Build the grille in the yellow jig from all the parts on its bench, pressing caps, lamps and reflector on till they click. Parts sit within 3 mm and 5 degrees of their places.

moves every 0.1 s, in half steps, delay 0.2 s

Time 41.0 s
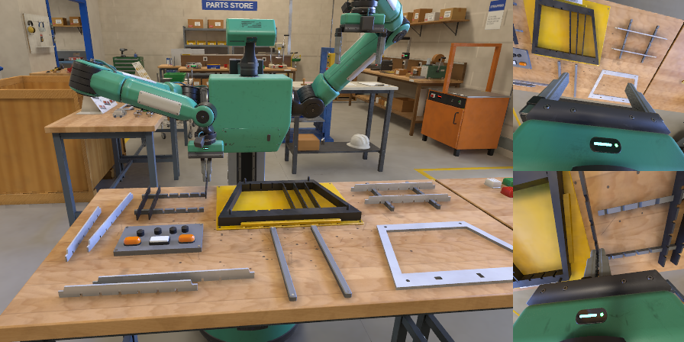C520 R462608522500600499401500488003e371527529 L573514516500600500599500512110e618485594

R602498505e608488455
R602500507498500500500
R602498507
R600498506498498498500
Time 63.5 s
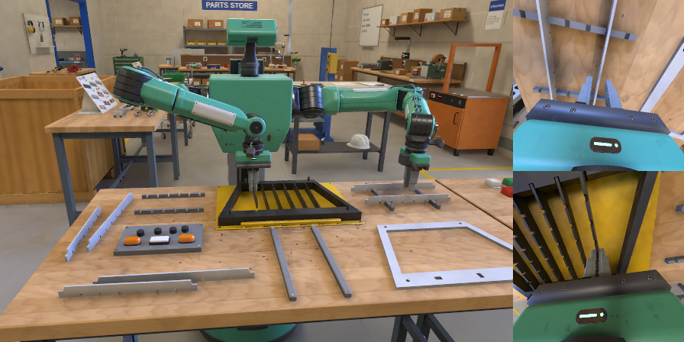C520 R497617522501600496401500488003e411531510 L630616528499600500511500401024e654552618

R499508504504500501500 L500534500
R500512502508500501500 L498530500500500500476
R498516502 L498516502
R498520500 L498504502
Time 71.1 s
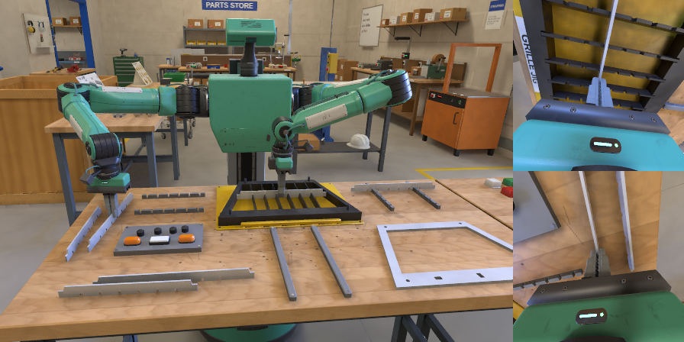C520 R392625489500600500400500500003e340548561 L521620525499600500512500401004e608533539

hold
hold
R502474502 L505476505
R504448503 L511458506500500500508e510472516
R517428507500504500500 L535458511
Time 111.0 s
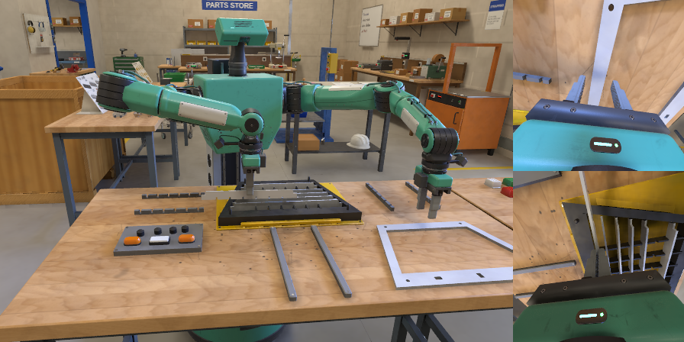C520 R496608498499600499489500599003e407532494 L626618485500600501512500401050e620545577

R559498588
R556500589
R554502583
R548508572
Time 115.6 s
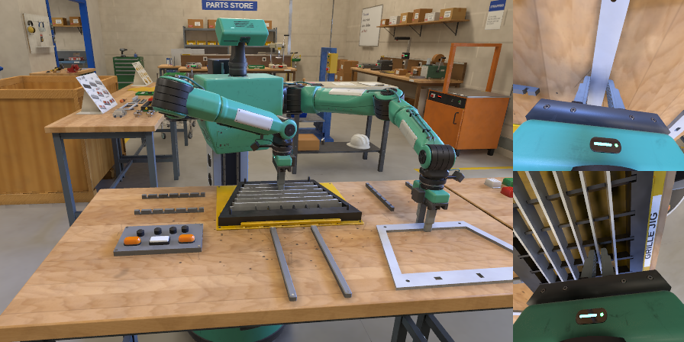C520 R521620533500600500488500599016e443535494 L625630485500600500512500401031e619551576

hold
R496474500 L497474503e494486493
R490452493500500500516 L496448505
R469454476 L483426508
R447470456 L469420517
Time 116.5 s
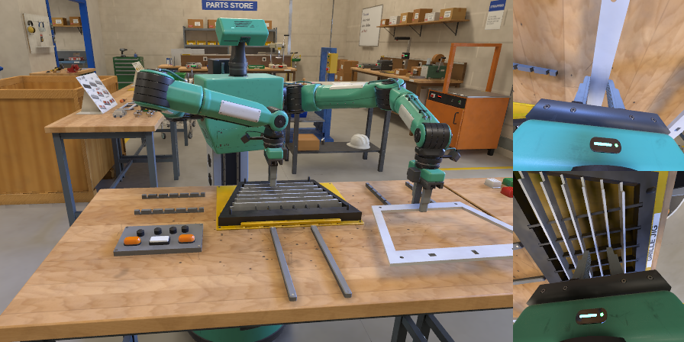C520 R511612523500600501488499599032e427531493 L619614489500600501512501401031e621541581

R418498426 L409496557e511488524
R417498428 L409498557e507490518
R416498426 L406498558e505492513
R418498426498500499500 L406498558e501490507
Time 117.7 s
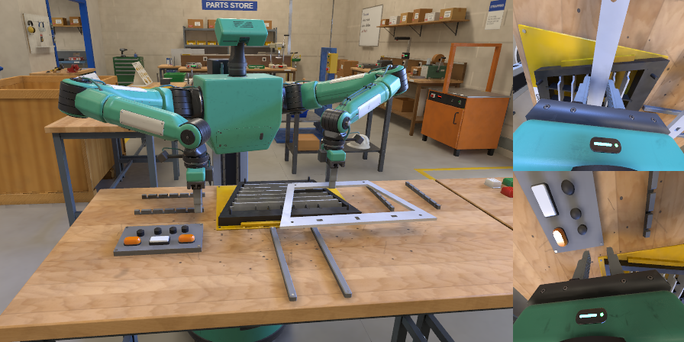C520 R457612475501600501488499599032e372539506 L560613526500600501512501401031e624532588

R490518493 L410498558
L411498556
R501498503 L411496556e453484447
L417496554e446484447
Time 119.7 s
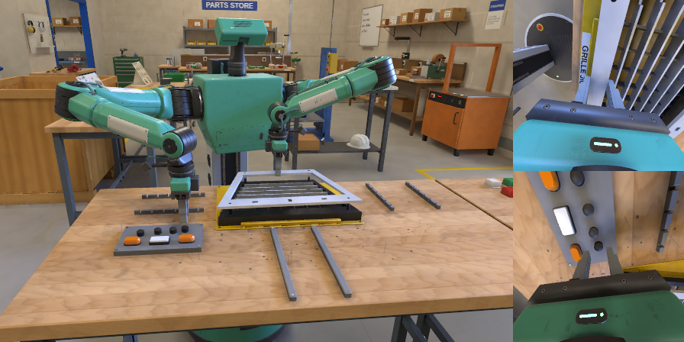C520 R450616468500600500488500599032e369541507 L519613551500600500512500401031e604524567

R502532501499500502476 L502514501
R499518502 L499512502
L499512502
L500514500
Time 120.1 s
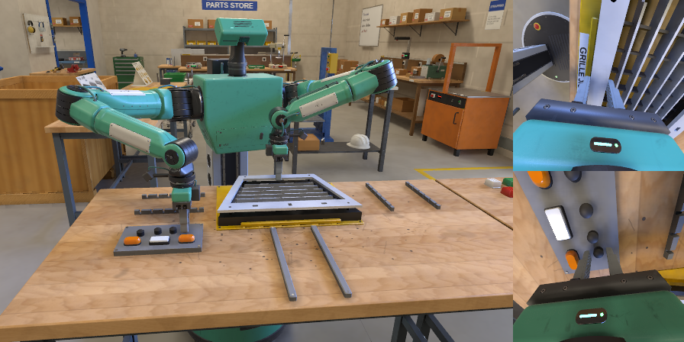C520 R450624468499600500488500599019e370544506 L519617550499600499511499401031e604527566

L500512500
hold
hold
L502500501500500500513
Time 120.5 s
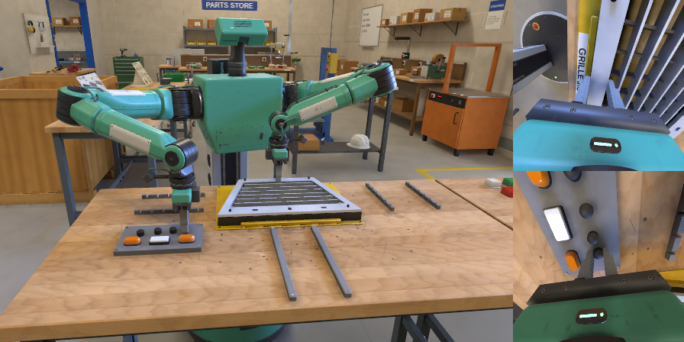C520 R450624468500600500488500599019e370544506 L519620551499600499511499401031e604529565

hold
hold
L499500502
hold
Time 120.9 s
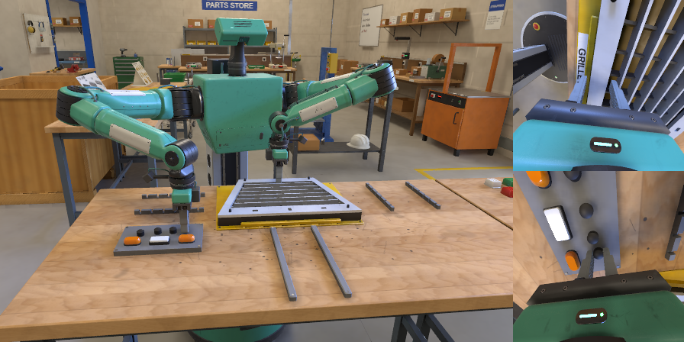C520 R450624468500600500488500599019e370544506 L519621550499600500511500401044e604529565

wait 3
L501498503
L503500503
L504500502
hold
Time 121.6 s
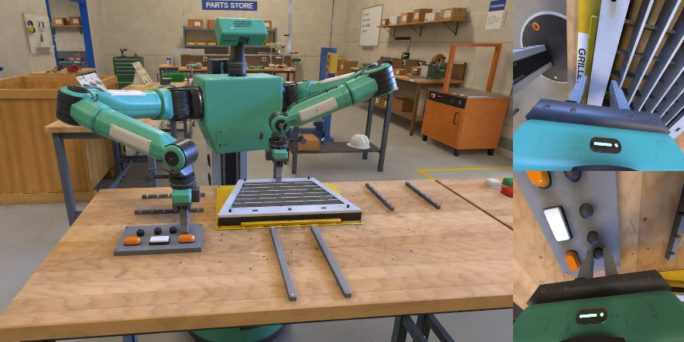C520 R450624468500600500488500599019e370544506 L519621551499600499511499401044e604529564

hold
hold
R498480504 L501476503
R502454505 L506454502500500500525
R517430507 L524444504e526466541
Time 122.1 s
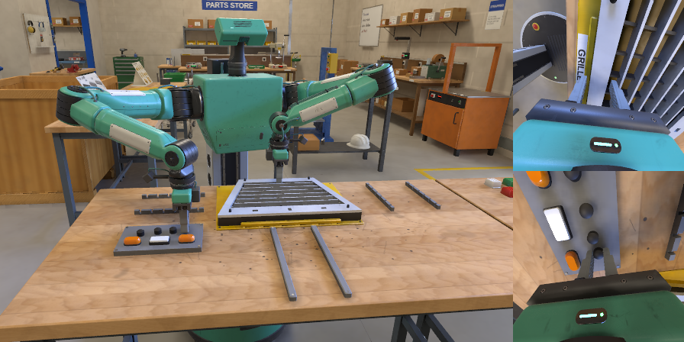C520 R450624468500600500488500599019e370544506 L519621550499600499511499401044e604529565

R537424511e523466492 L550446506e545472563
R566448519500500500500e549468477 L578464505e564494579
R592474524e571478465 L599486503e573512589
R605492525e586486460 L604500501e571520595
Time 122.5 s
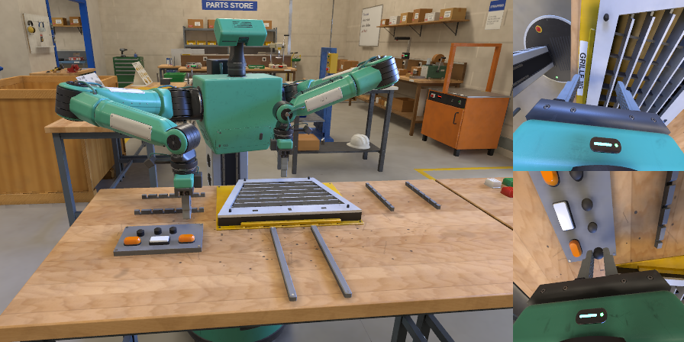C520 R454612469500600500488500599019e371539506 L525610551499600499511499401069e610523574

R606496525e591490465 L604500501e562524596
R604498527e594494468 L601498502e555528595
R603498528e597494471 L601498503e547526594
R604498526e597496476 L601498502e537524592
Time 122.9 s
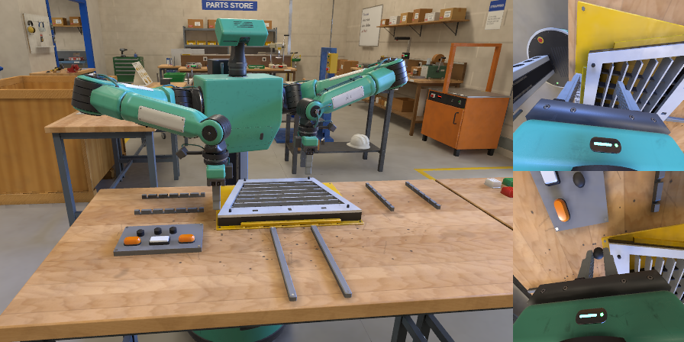C520 R475609474499600500488500599019e388535498 L547609550499600499511500401069e625527595

R602498526e599500481 L601500502e529526586
R602500526e599502487 L601500502e523528579
R602498526e601502493 L600498501e518528571
R602498526e603504498 L600496501e514526565
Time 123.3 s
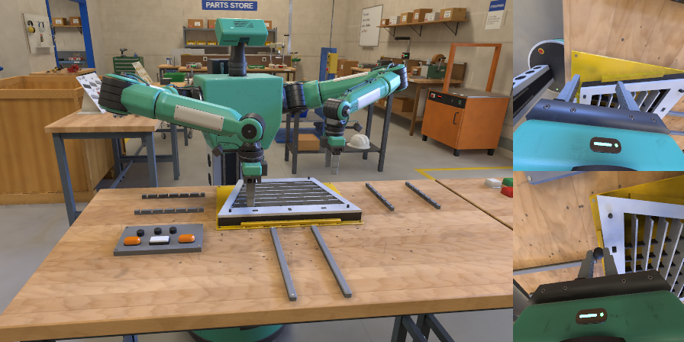C520 R498609479499600500488500599019e410534493 L570609551499600499511499401069e634533616

R600498525 L600498501e509526556
R602498526 L600498501e505520550
R600498525 L592500502501500498500
R602498526 L574498501
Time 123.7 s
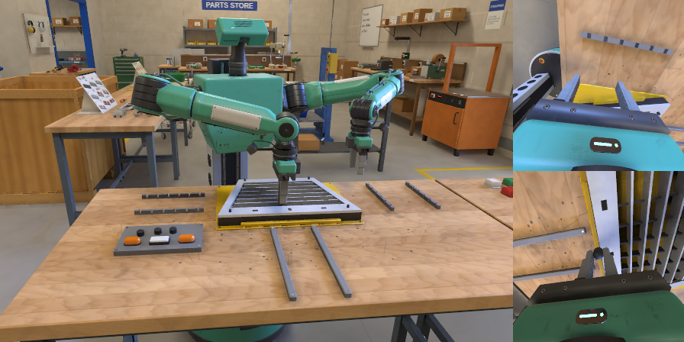C520 R524609485499600500488500599019e437535493 L596609551499600500511500401069e638540635

R600498525 L550496499
R598498524 L524496499
R598498524
R596498525
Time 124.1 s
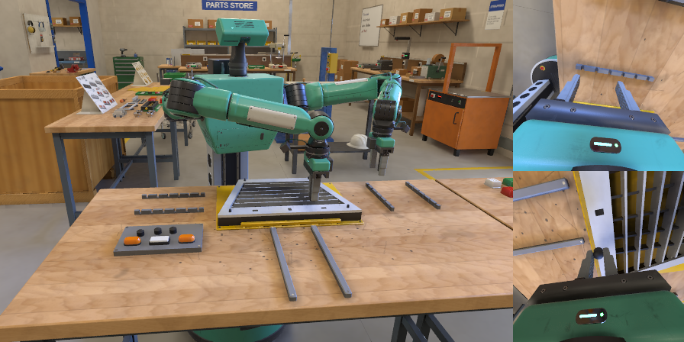C520 R545608489499600500488500599019e454537497 L610609551499600500511500401069e638542639

R586502523
R560512517
R531520509
R508514501
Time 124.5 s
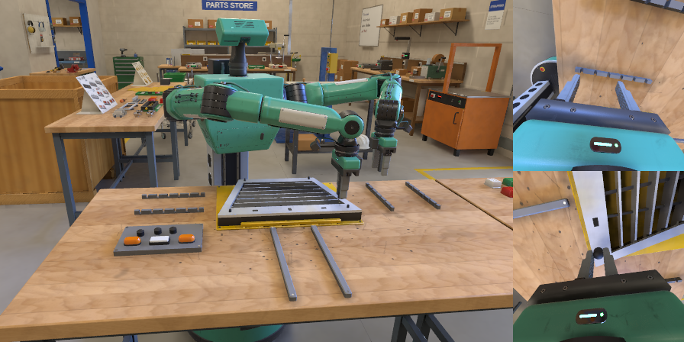C520 R566609494499600500488500599019e475541506 L611609551500600500511500401069e638542639

hold
hold
R497498503
hold
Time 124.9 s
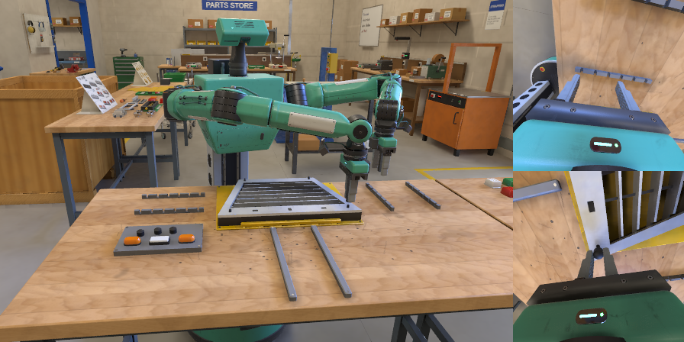C520 R571612495499600500488500599019e480544508 L611609551500600500511500401069e638542639

hold
R496498500 L496498500
R494498500
L496496500
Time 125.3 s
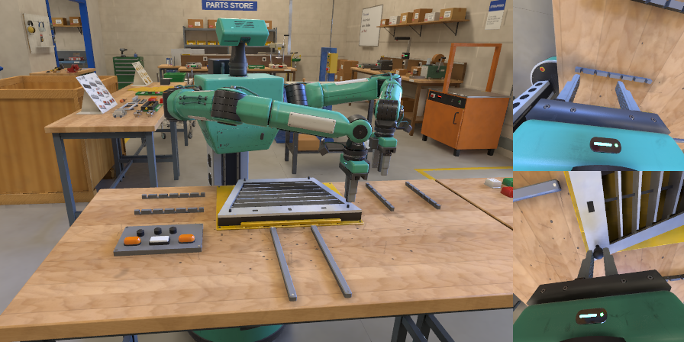C520 R571612495499600500488500599019e480544508 L611609551500600500511500401069e638542639

hold
hold
hold
R497506501
R496516500
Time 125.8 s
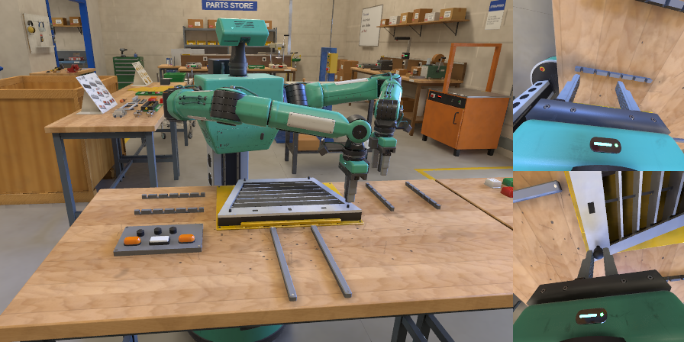C520 R570612495499600500488500599019e479544508 L611609551500600500511500401069e638542639

R496518500
R497514501
R497510501
R497508501
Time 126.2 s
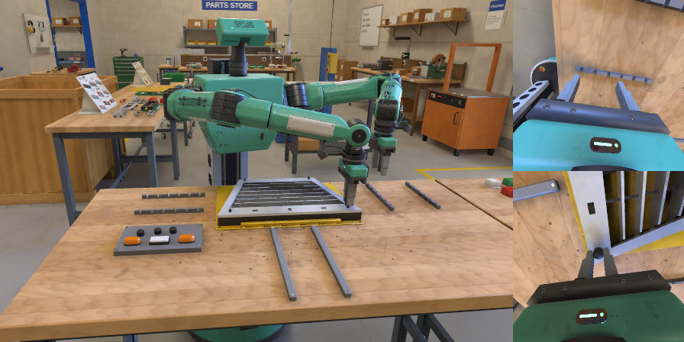C520 R570615495500600500488500599019e479545508 L611609550500600500511500401069e638542639

hold
hold
R497510501
R497518501
hold
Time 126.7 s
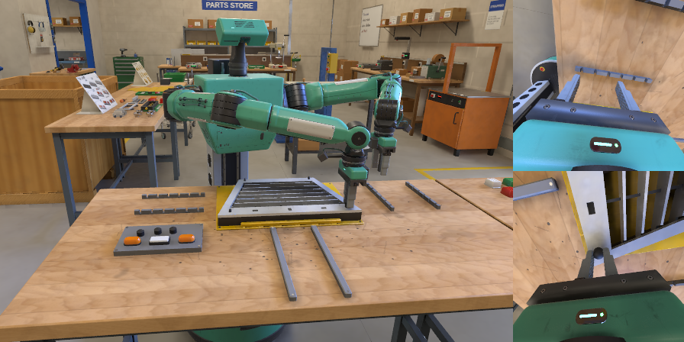C520 R570617495500600500488500599019e480547508 L611609551500600500511500401069e638542639

hold
R497510501
R497504501
R497500501
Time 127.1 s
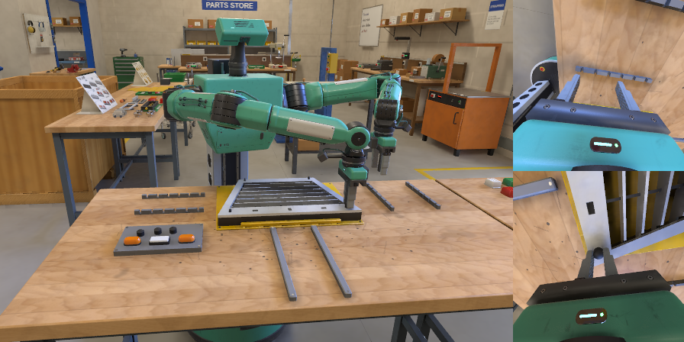C520 R570617495500600500488500599019e480547508 L610609551500600500511500401069e638542639

R497496501
hold
R497494501
hold
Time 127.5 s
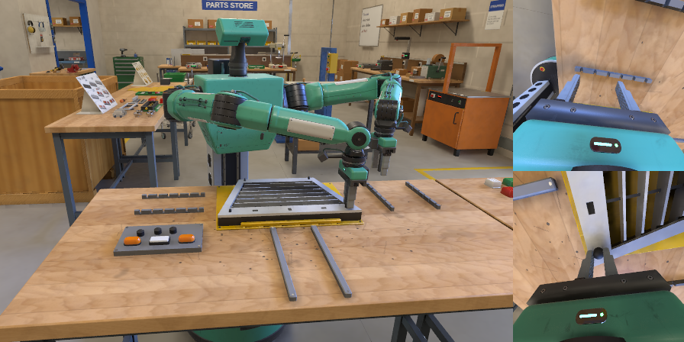C520 R570617495499600500488500599019e480547508 L611609550500600500511500401069e638542639

hold
R497494501498500499513
hold
hold
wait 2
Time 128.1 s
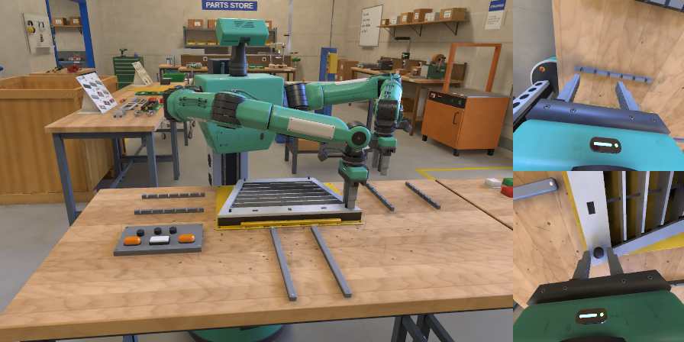C520 R570616495500600499488501599032e480546508 L611609550500600500511500401069e638542639

hold
R489482500
R479466498
R450472490e457472478
R422488484
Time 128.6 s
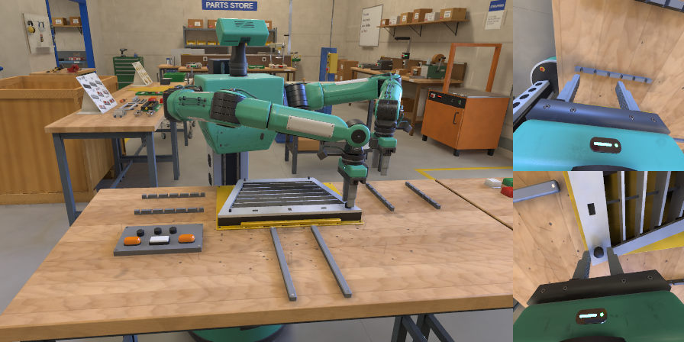C520 R569614494500600499488501599032e479545508 L611609550500600500511500401069e638542639

R401496478
R395498477
R393498476
R393498476502500501500
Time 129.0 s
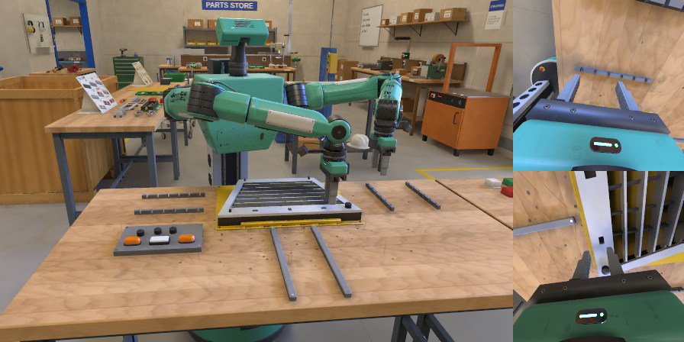C520 R552612491500600499488501599032e464539500 L610609550500600500511500401069e638542639

R393498476
R391498476
R393498476e404490490
R395500477
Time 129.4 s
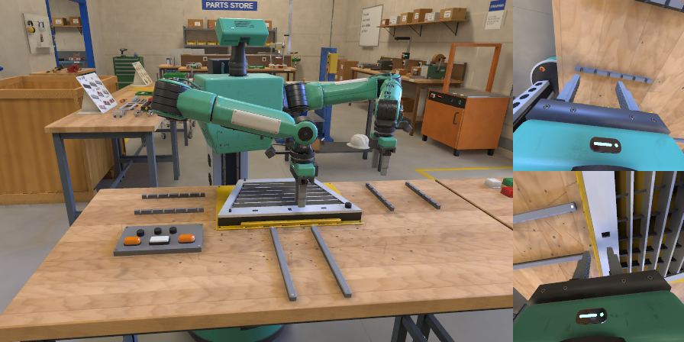C520 R529612486500600499488501599032e442537493 L611609551500600500511500401069e638542639

R393498476
R393498476
R393498476
R393500476
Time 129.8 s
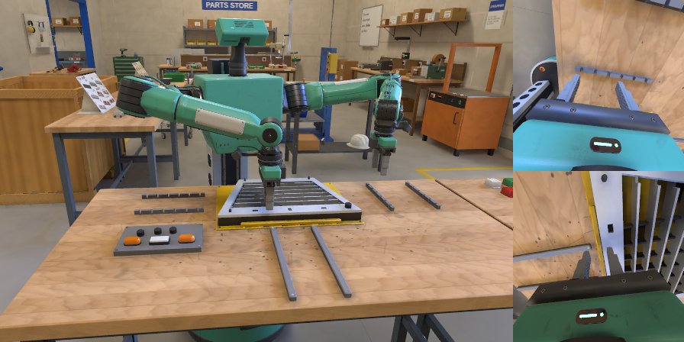C520 R506612480500600500488500599032e419535492 L611609551500600500511500401069e638542639

R393498476e407502519
R393498476e412502524
R395498477e412506528
R393500476e415510531
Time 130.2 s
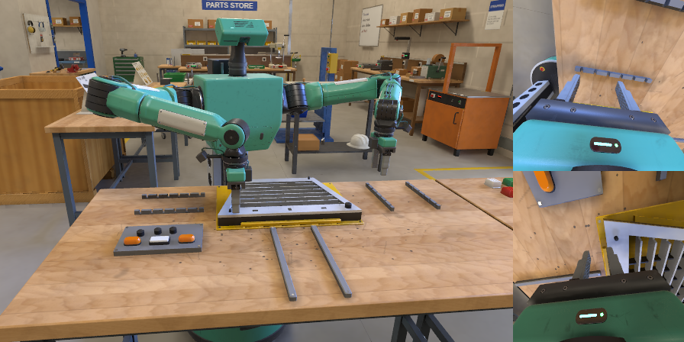C520 R483612475500600500488500599032e397536495 L610609550500600500511500401069e638542639

R393498476e418512535
R395498477e424514537
R398500479e429512540
R408504481
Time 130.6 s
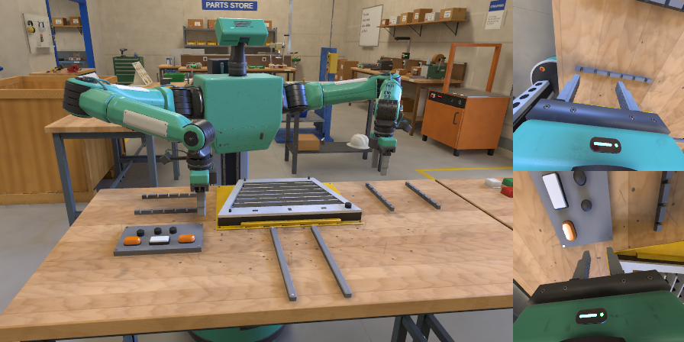C520 R459612470500600500488500599032e377538503 L610609550500600500511500401069e638542639

R436514486
R468524493
R488518497
hold
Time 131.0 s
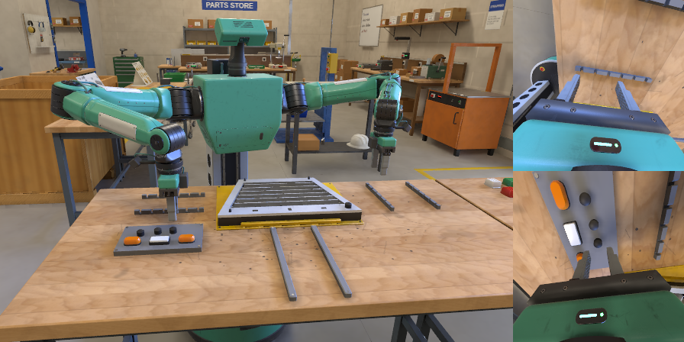C520 R443614467500600500488500599032e364541511 L610608551500600500511500401069e638542639

hold
hold
hold
hold
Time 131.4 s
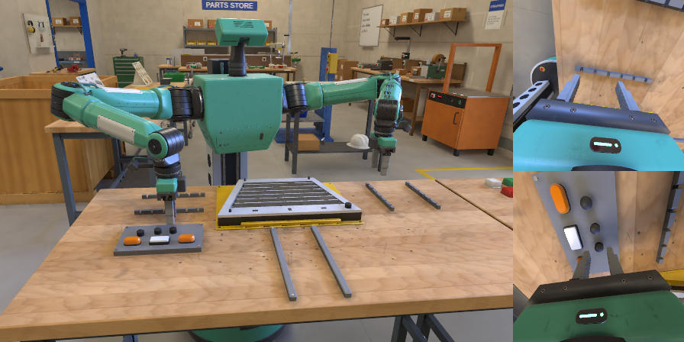C520 R442616466500600500488500599032e363542511 L610609550500600500511500401069e638542639

R501498503
hold
R501498503
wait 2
R499518502
